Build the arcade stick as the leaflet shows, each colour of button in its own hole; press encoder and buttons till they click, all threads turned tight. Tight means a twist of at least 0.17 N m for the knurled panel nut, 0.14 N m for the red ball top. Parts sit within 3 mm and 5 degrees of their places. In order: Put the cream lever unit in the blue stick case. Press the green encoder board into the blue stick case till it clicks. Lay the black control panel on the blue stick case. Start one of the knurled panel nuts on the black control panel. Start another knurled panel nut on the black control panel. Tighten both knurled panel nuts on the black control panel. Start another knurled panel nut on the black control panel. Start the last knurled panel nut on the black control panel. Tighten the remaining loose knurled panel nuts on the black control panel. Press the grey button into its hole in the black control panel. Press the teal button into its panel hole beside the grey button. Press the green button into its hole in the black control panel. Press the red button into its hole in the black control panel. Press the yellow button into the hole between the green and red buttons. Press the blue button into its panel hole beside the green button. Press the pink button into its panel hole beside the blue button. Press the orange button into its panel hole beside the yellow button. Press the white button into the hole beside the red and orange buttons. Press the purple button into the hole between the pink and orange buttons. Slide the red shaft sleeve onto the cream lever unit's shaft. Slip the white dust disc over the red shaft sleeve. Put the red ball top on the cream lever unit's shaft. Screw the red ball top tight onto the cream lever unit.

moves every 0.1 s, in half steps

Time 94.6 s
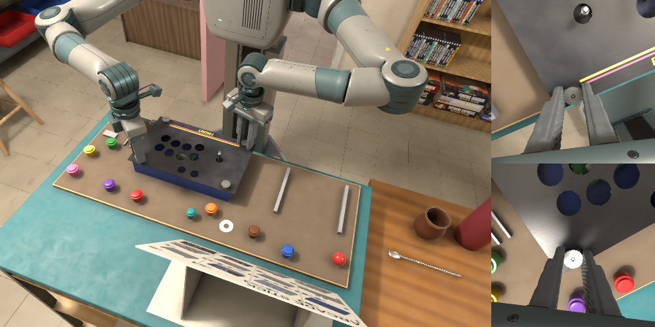C552 R435690401500600500545500410023e378629464 L512690420500600500424500565024e593610401

R500498502500652500500 L499500504500654500500
R500498502500652500500 L499500504500654500500e497488497
R500498502500644500500 L499500504500644500500
R500498502500606500500 L499500504500606500500
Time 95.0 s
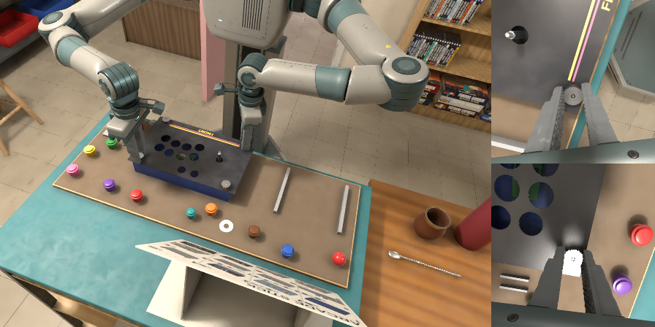C552 R435690401500600500466500406022e379633464 L512690420499600500495500600024e593608401

R500498502500562500500
L499500504500526500500
hold
hold
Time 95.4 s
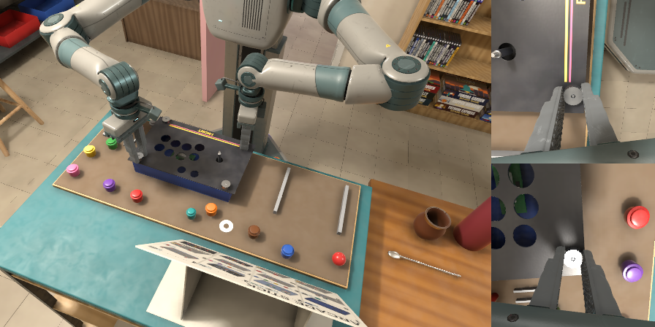C552 R435690401500600500449500414022e379634464 L512690420500600500513500599024e593608401

hold
R500498502500456500510 L499500504500456500509
R500498502500412500509 L499500504500412500510e500506498
R500498502500376500500 L499500504500376500507
